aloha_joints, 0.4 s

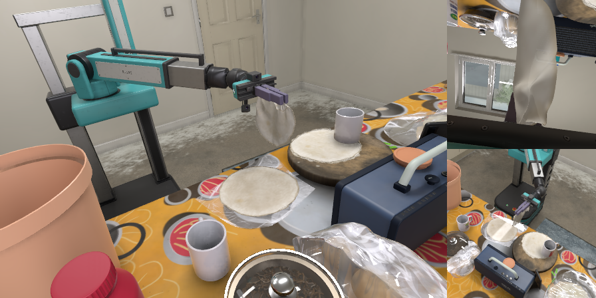R joints -41 83 126 -97 -46 -80, 802 401 998, 100 -7 1, 7 100 0, 4. Torso joints 552. Camera 1330 -21 1246, -79 35 -50, 47 87 -12
[-0.715, 1.453, 0.126, -1.697, -0.796, -1.396, 0.03, 0.552]

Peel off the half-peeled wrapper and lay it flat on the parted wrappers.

[-0.723, 1.432, 0.174, -1.699, -0.804, -1.381, 0.00, 0.552]
